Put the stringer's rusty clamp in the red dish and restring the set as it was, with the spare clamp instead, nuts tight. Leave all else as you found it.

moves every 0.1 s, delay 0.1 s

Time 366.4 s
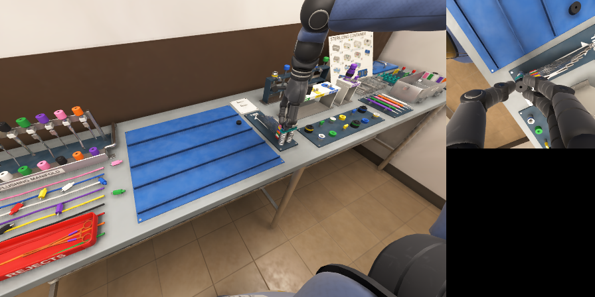C544 R561604391500600499510501599012t500479676i515514677m485514678e651502335 E486544

R499497499500495500500t500498500i500501500m500501500
R499496498500492500500t500497499i500502499m500503499e500497498
R499493498500480500500t500497499i500503499m500503499e500495497
R499491499500464500500t500498500e500497498
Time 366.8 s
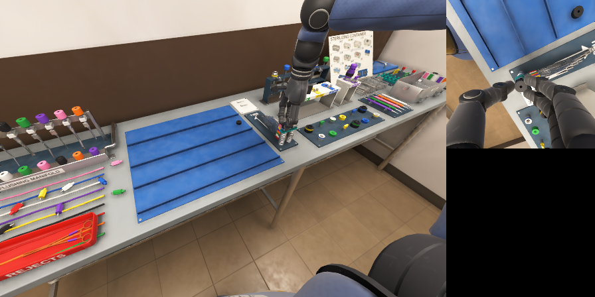C544 R561603391500600499503501600017t500477676i515516678m485517678e651501335 E486544

R499492499500456500500t500501500i500503500m500503500e500498499
R499496499500454500500t500501501i500505501m500505501e500498499
R499498499500453500500e500498499
R499499499500453500500t500499501
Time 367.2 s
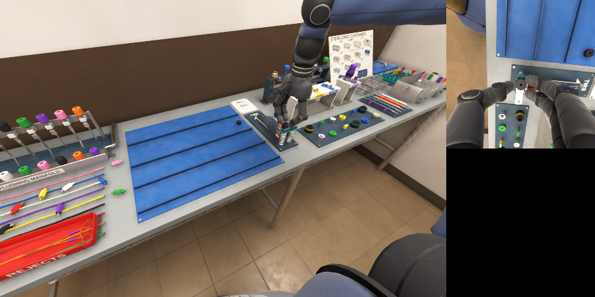C544 R561601391500600499444501583022t500476676i515520677m485520678e650499334 E486544

R499499499501453500500e500499499
R500499499501453500500i500501500
R500497499500454500500e500498499
R499498499500454500500i500501500
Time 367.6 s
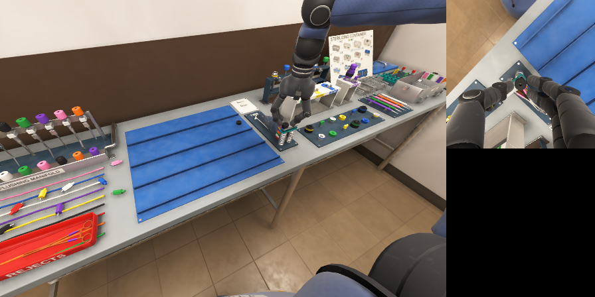C544 R561601391500600500403500525025t500475676i515522678m485523678e650498333 E486544

R499498499500453500500e499498499
R499499498500453500500
R499498498500454500500e500498499
R499499499500453500500
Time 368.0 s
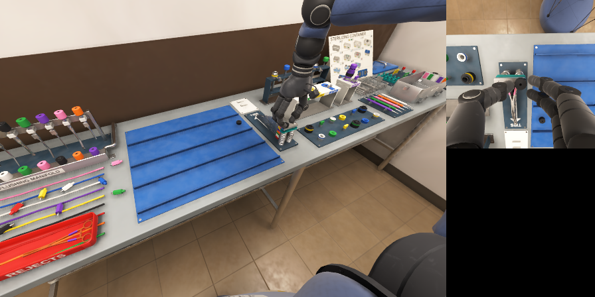C544 R561601391500600499411500454025t500475676i515523678m485523678e650496333 E486544

R499498499500453500500e500498499
R500499498500454500500
R499498498501454500500e500498498
R499498499501453500500
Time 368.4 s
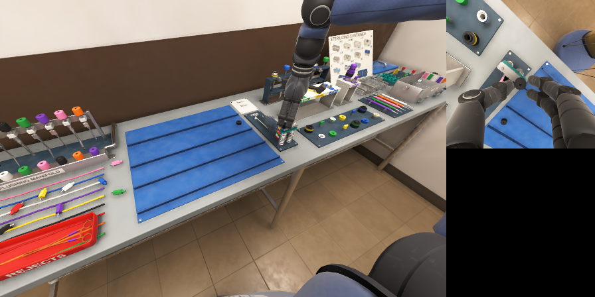C544 R561601391500600499463499407025t500475676i515523678m485523678e649495333 E486544

R499498499500453500500e499497499
R499499499500453500500
R499498499500453500500e500498499
R499498498500454500500
